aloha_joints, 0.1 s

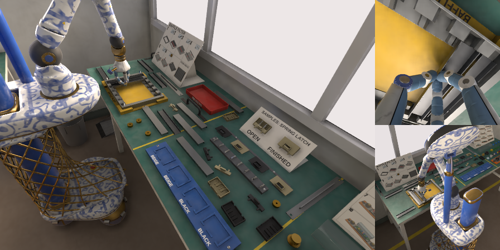R joints -5 32 16 131 -24 19 -50, 385 114 30, 1 1 -100, -1 100 1, 0, tips 0 -9 145, 5 3 145, -6 3 145. Torso joints 592. Base. Camera 89 -990 677, 43 62 -66, 85 -53 6
[-0.088, 0.551, 0.271, 2.287, -0.422, 0.328, -0.864, 0.00, 0.000, -0.009, 0.145, 0.005, 0.003, 0.145, -0.006, 0.003, 0.145, 0.592, 0.000, 0.000, 0.000]

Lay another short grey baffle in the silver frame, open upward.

[-0.105, 0.571, 0.252, 2.286, -0.434, 0.305, -0.852, 0.10, 0.000, 0.008, 0.135, -0.017, -0.010, 0.128, 0.016, -0.009, 0.128, 0.592, 0.000, 0.000, 0.000]
